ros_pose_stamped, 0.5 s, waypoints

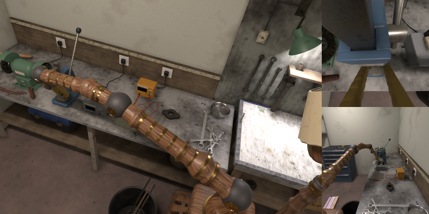R 1229 -405 75, 5 -49 -87, -100 -10 0, 31. Camera 329 622 1227, 13 -71 -69, -95 -29 12
pose: {position: {x: 1.2292, y: -0.4055, z: 0.0750}, orientation: {x: 0.716, y: -0.651, z: 0.188, w: 0.170}}
gripper: {position: 0.0309}

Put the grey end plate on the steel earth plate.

pose: {position: {x: 1.2167, y: -0.3360, z: 0.0938}, orientation: {x: 0.715, y: -0.651, z: 0.189, w: 0.170}}
gripper: {position: 0.0002}
